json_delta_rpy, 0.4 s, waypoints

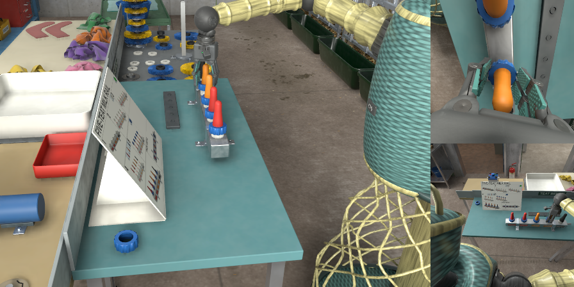R 655 -467 115, 1 0 -100, 97 -25 1, 54. Base. Camera 639 1053 717, -1 -87 -50, -100 1 2

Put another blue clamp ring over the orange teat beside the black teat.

{"arm": {"position": {"x": 0.2, "y": -0.7, "z": -1.5}, "rotation": {"roll": -0.2, "pitch": 0.5, "yaw": -46.9}, "grip": 0.43}}
